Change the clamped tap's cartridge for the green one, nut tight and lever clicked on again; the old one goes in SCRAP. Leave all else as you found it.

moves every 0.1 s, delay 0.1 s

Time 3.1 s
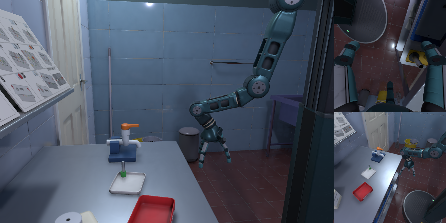C514 R552614500500600500401500515148t500416653i573542653m427542653e595530496

hold
R501500502501502500500t500506500i495497500m505497500
R502500505504505500500t500512500i490494500m510494500
R503499509507510500500t500511500i490494500m510494500
R503498512509513500500t500509500i491495500m509495500
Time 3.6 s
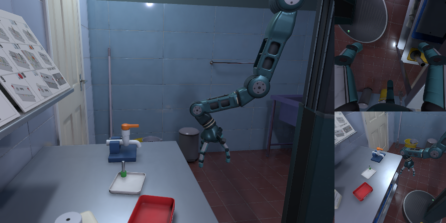C514 R553614502500600505402499522130t500426653i564537653m436537653e596530496

R504497514510515500500t500506500i491495500m509495500
R503497514511516500500t500505500i491495500m509495500
R502496514511517501500t500505500i491495500m509495500
R502496514511517501500t500507500i491495500m509495500
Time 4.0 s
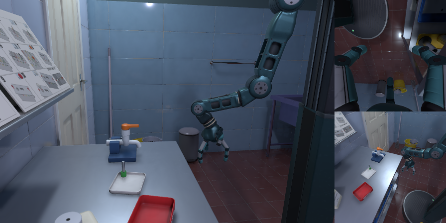C514 R554613508503598520410494543110t500434653i554531653m446531653e597530497

R502495514511516501500t500508500i491495500m509495500
R501494514510516501500t500508500i490494500m510494500
R500493513510516502500t500508500i490494500m510494500
R499492512510517502500t500508500i490494500m510494500
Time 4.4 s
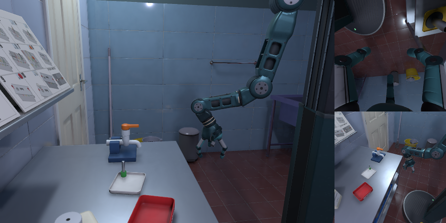C514 R555611514507595532421486559090t500442653i544525653m456525653e598531497

R498491512510517502500t500508500i496497500m504497500
R497491512509517503500t500508500i496498500m504498500
R497491511509517503500t500510500
R497491510509517503500t500508499i487493497m513493497
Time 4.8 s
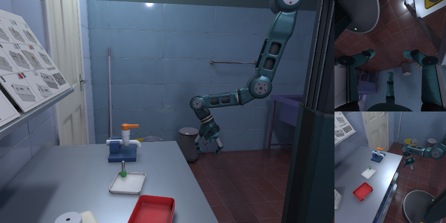C514 R554606520514589543441472576071t500454653i537521653m463521653e598531497

R496490510509517503500t500502500i499499500m501499500
R495489509508517504500t500504499i497498499m503498499
R493489509508517504500t500501500i505503501m495503501
R493489508508517504500
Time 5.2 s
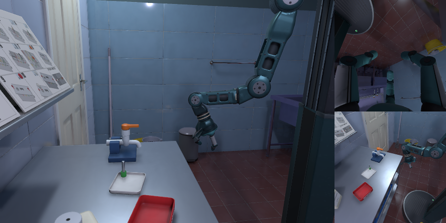C514 R553603523520585549460462583061t500458652i532519652m468519652e597530498

R492489507507517504500
R492489507507518505500
R491488507506518505500
R490488506506518505500
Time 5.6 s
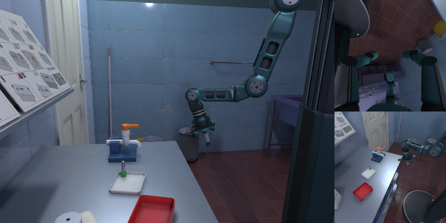C514 R550598527528581552485451586065t500459652i535520653m465520653e595530499

R489487505506518506500
R488488504505517506500
R487487504504517506500
R486487504504518507500
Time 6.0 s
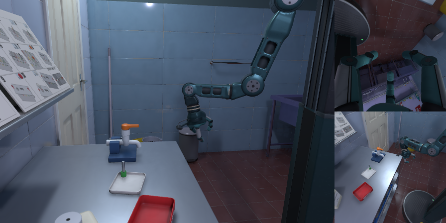C514 R545593529534580549511444582065t500459652i535520653m465520653e592529500

R486487504504518507500
R484487503504518507500
R483486502503518507500
R482486502502517508500
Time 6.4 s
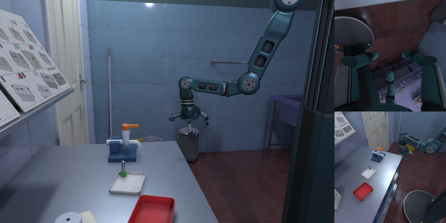C514 R538586530539581543540443571065t500459652i535520653m465520653e587527502

R481485502502517508500
R480485502501517509500
R479484502501517509500
R478484502500517509500
